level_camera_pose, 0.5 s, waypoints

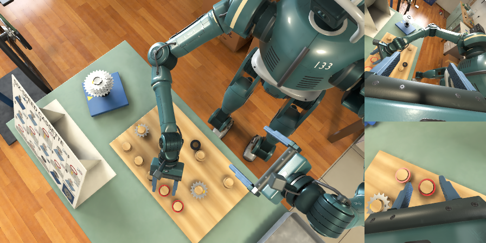R -49 1034 92, -12 74 -66, -98 0 18, 62. L 174 635 147, -49 53 70, 66 -30 69, 110. Base. Camera 1084, 2 95 32, 100 -2 0
R488758273488574434402500518062 L543659287451553570566470569110 B500500500

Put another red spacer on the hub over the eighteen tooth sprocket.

R488762273
